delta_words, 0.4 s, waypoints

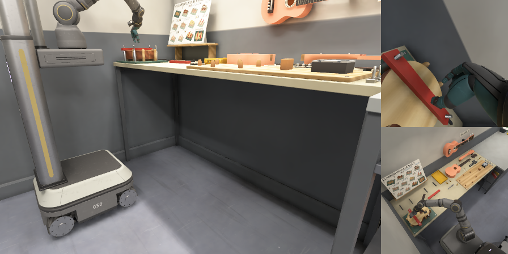R -380 -66 1689, 13 97 21, -62 -8 78, 24, tips 13 13 104, 13 64 105, 5 36 62. Base. Camera 877, 0 32 95, 100 1 0

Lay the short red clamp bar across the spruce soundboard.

R right 81 down 18 near 58 tipnear 3 cw 23 tipleft 3 open 1t500499500i500500500m500500500 B500500500
